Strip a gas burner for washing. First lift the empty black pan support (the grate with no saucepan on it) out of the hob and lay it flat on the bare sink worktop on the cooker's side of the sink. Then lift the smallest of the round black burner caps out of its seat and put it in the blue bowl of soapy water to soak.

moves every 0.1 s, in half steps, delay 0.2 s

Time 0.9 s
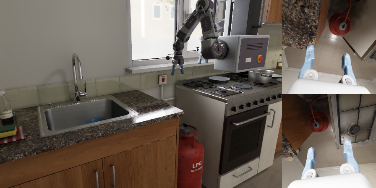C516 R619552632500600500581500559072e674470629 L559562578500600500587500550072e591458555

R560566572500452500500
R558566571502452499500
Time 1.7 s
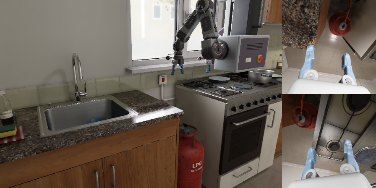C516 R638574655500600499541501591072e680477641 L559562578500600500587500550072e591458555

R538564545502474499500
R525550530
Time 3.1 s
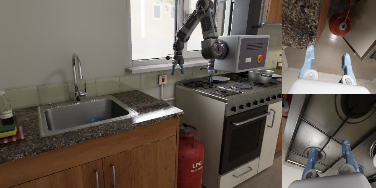C516 R648596668500600500517500598060e679490650 L559562578500600500587500550072e591458555

R503566503
R501548502
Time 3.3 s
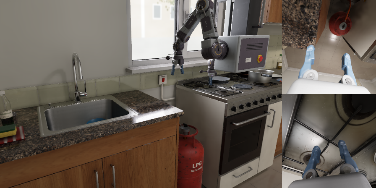C516 R649602669500600500517500599047e678496653 L559562578500600500587500550072e591458555

R500530500
R500518500
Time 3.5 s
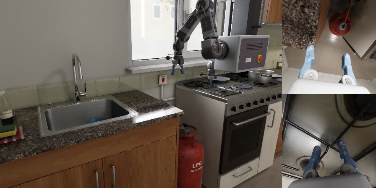C516 R649609670500600500517500598044e676501654 L559562578500600500587500550072e591458555

hold
hold
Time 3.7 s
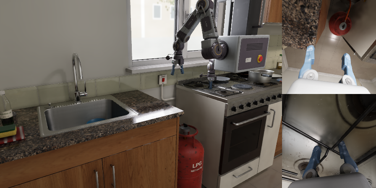C516 R649612669500600500517500598044e676503655 L559562578500600500587500550072e591458555

hold
hold
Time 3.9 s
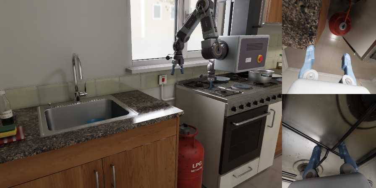C516 R649612670500600500517500598044e675504655 L559562578500600500587500550072e591458555

R500500500500500500460
R500500500500500500460
R500500500500500500460
hold
R500500500500500500462
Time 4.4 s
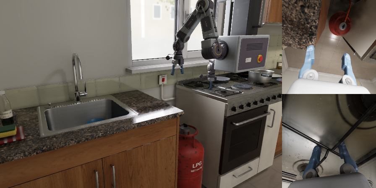C516 R649612670500600500517500598044e675504655 L559562578500600500587500550072e591458555

hold
hold
